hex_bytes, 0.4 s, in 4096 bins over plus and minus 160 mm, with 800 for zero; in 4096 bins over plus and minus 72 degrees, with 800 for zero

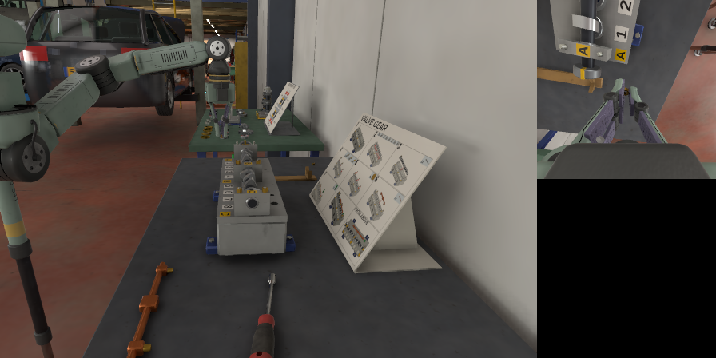R -146 227 1107, 0 100 0, -96 0 -28, 6. Base. Camera 418, 1 33 94, 100 -2 0

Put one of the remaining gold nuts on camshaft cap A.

A4D697787800806461FFF800800800
